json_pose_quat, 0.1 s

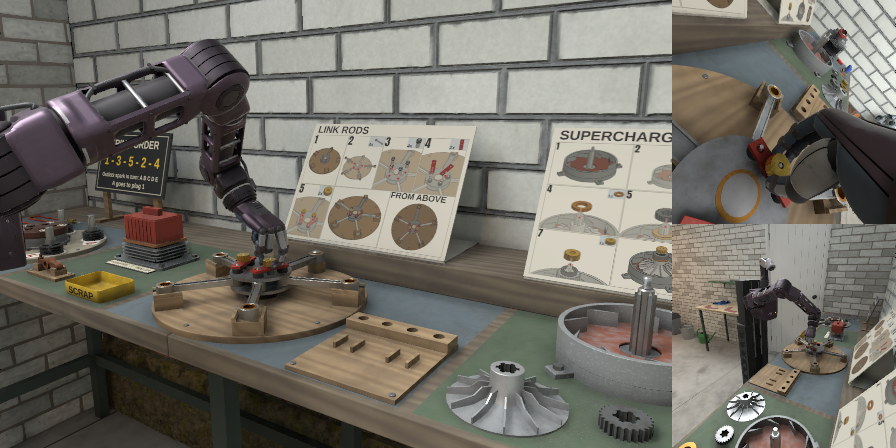R 520 -102 89, 0 0 -100, 27 -96 0, 18, tips 11 23 104, 20 54 105, 5 53 105, -9 35 47, -18 35 43. Base. Camera -120 -917 384, 69 69 -22, 70 -71 -1
{"arm": {"position": [0.520, -0.102, 0.089], "rotation": [0.000, -0.991, -0.135, -0.001], "gripper": 0.018, "thumb": [0.011, 0.023, 0.104], "index": [0.020, 0.054, 0.105], "middle": [0.005, 0.053, 0.105], "ring": [-0.009, 0.035, 0.047], "little": [-0.018, 0.035, 0.043]}, "base": [0.000, 0.000, 0.000]}

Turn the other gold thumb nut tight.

{"arm": {"position": [0.521, -0.101, 0.089], "rotation": [0.001, -0.968, -0.251, -0.001], "gripper": 0.005, "thumb": [0.011, 0.022, 0.104], "index": [0.020, 0.055, 0.105], "middle": [0.005, 0.054, 0.105], "ring": [-0.009, 0.034, 0.047], "little": [-0.017, 0.034, 0.044]}}
